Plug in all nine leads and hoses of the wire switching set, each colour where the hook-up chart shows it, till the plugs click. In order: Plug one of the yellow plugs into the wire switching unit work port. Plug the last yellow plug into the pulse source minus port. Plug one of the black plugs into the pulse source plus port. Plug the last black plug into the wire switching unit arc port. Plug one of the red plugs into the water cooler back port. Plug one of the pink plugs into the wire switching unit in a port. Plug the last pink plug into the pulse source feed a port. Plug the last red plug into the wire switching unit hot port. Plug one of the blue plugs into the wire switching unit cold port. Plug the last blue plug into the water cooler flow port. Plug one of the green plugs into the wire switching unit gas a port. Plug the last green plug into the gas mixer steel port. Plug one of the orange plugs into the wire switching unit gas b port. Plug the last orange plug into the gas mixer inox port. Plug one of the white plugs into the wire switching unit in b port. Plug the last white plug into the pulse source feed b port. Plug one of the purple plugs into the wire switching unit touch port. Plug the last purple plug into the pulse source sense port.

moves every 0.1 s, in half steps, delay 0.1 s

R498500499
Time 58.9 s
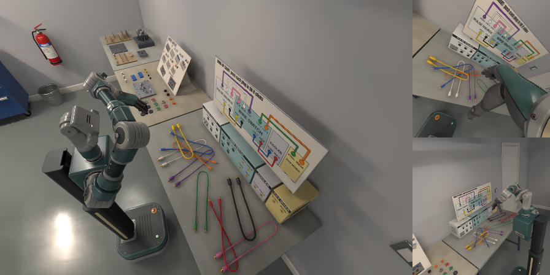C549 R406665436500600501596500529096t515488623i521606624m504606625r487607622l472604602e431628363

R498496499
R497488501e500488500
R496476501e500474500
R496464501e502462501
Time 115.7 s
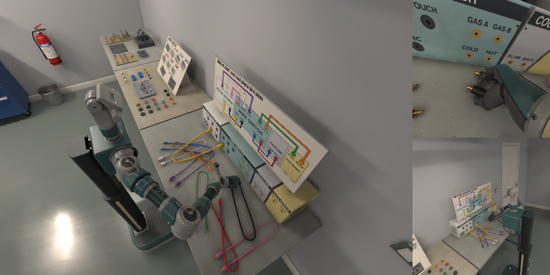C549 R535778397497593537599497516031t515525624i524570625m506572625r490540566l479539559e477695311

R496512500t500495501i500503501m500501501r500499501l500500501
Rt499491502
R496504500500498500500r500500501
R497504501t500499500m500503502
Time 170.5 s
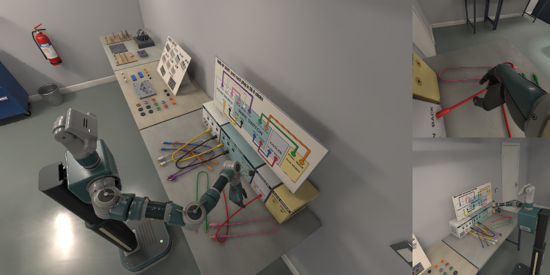C549 R550756355550587496469513406021t515522624i515572626m507544574r490540566l478539559e483703319

R457492484497552501500e505482525
R459494483497552501500e504480523
R461494484497552503500e504472525
R463494484497552503500e505468527
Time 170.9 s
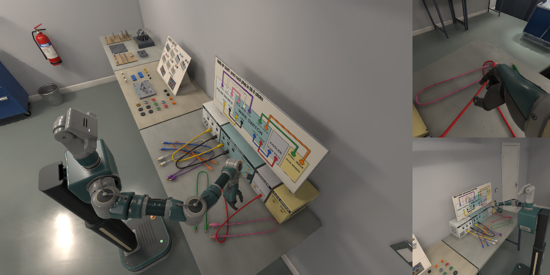C549 R541756350544587476436511424021t515522624i515572626m507544574r490540566l478539559e484698323

R465494485497552501500e505470525
R467496486497552501500e504478525
R470496484497552503500e500482523
R470498484497552503500e499490519
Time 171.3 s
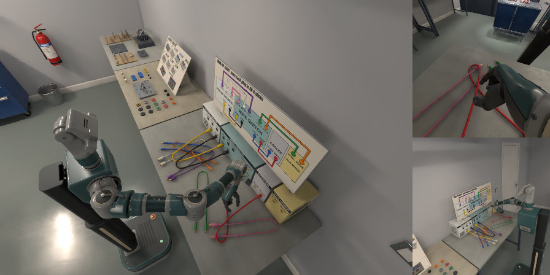C549 R534755346530586459412509453021t515522624i515572626m507544574r490540566l478539559e484692327

R469498486499552502500e502494511
R471500485499550502500e502496507
R472500483499550504500e501502503
R473500486499550504500e501506498
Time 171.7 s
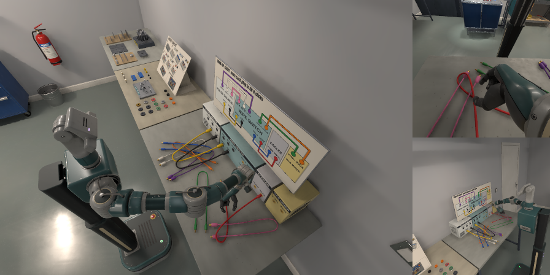C549 R527755343511586450401506489021t515522624i515572626m507544574r490540566l478539559e484689329

R473500486499552504500e498504489
R475502487499552502500
R476502485501552503500
R478502485500550504500
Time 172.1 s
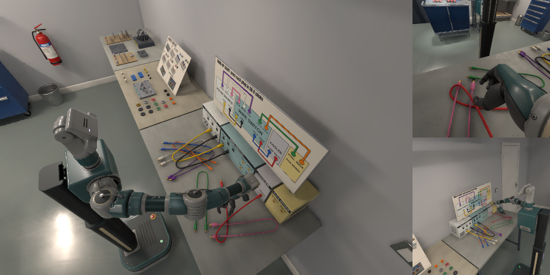C549 R522755340490585449404504526021t515522624i515572626m507544574r490540566l478539559e484689325

R478504485500550504500
R479506488501550503500
R480506486501552503500
R481508487501552503500
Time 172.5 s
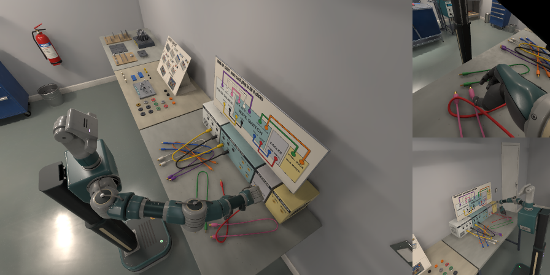C549 R517757337470585457420502560021t515522624i515572626m507544574r490540566l478539559e484691315

R483510487501552503500
R485510490501550503500
R485512490503550503500
R485516490504552501500
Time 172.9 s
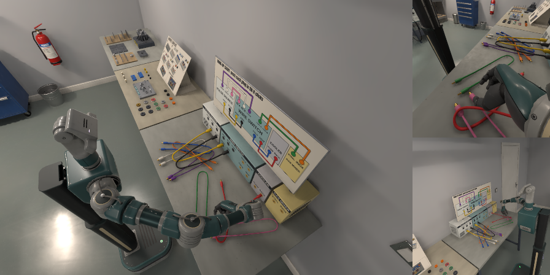C549 R514759335454584472448500585021t515522624i515572626m507544574r490540566l478539559e481692302

R487518489504552501500
R489524490504548501500
R490534492502542501500
R492540497502528501500
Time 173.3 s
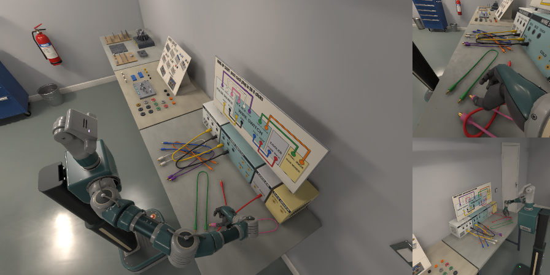C549 R511763333446584493482497598021t515522624i515572626m507544574r490540566l478539559e475693288

R494544500500512500500
R496534500
R497516501
hold
